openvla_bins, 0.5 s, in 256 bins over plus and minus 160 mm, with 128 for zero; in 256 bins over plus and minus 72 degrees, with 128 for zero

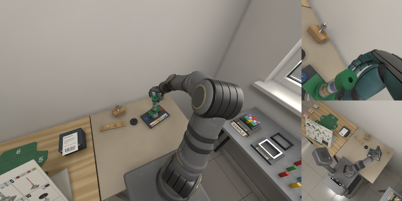R 25 -12 773, -2 67 75, -69 -55 47, 49, tips 13 9 105, 18 70 106, 3 70 105. Base. Camera 749, 0 -67 -74

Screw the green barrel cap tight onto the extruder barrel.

129 128 128 127 60 55 155 128 128 128 128 128 128 128 128 128 128 128 128
